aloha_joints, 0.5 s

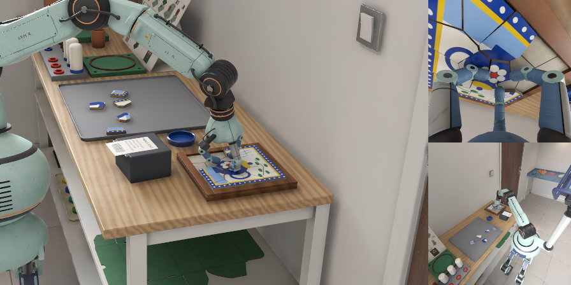R joints 123 62 64 26 58 -143, -357 -596 29, 12 -20 -97, 99 12 10, 32, tips 0 -27 133, 22 14 133, -16 9 129. Torso joints 144. Base. Camera -1803 6 813, 85 -33 -42, -34 -94 4
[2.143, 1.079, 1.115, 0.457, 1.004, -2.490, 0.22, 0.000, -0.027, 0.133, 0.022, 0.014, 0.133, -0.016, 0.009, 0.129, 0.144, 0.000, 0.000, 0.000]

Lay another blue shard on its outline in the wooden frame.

[2.145, 1.070, 1.112, 0.454, 1.017, -2.484, 0.32, 0.000, -0.035, 0.134, 0.029, 0.017, 0.135, -0.026, 0.015, 0.131, 0.144, 0.000, 0.000, 0.000]
